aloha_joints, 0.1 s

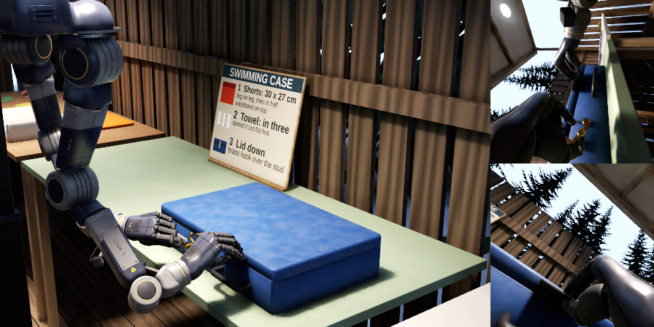R joints 61 -13 14 60 -66 91 46, 328 -346 112, 93 0 -37, 37 0 93, 4, tips 15 33 124, 21 51 125, 4 52 125, -13 51 121, -27 49 110. L joints 33 17 -133 64 -106 -51 88, 302 -143 69, 85 -30 -43, 6 87 -50, 15, tips 15 -25 124, 15 -68 125, 6 -44 75, -10 -40 66, -21 -39 60. Torso joints 760. Base. Camera -431 -1454 716, 56 78 -28, 81 -59 -1
[0.584, 0.290, -2.322, 1.119, -1.853, -0.892, 1.531, 0.16, 0.015, -0.025, 0.124, 0.015, -0.068, 0.125, 0.006, -0.044, 0.075, -0.010, -0.040, 0.066, -0.021, -0.039, 0.060, 1.057, -0.224, 0.248, 1.039, -1.148, 1.594, 0.795, 0.04, 0.015, 0.033, 0.124, 0.021, 0.051, 0.125, 0.004, 0.052, 0.125, -0.013, 0.051, 0.121, -0.027, 0.049, 0.110, 0.760, 0.000, 0.000, 0.000]

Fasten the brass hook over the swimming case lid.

[0.568, 0.286, -2.290, 1.105, -1.869, -0.878, 1.548, 0.16, 0.015, -0.026, 0.124, 0.015, -0.068, 0.125, 0.006, -0.043, 0.075, -0.010, -0.040, 0.066, -0.021, -0.039, 0.060, 1.055, -0.219, 0.238, 1.042, -1.149, 1.573, 0.800, 0.00, 0.017, 0.064, 0.109, 0.020, 0.044, 0.122, 0.004, 0.048, 0.123, -0.013, 0.049, 0.121, -0.027, 0.049, 0.110, 0.760, 0.000, 0.000, 0.000]
